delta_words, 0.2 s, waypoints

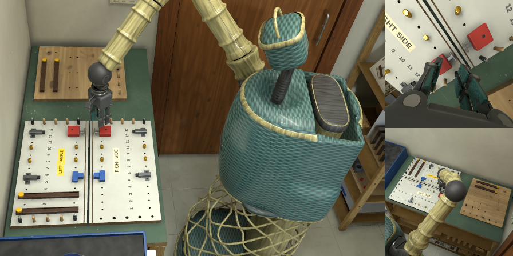R -177 1381 1320, 1 100 0, -71 1 71, 38. Base. Camera 1472, 10 72 69, 99 -14 0

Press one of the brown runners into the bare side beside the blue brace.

R left 37 down 1 away 38 ccw 7 tipleft 1 B500500500
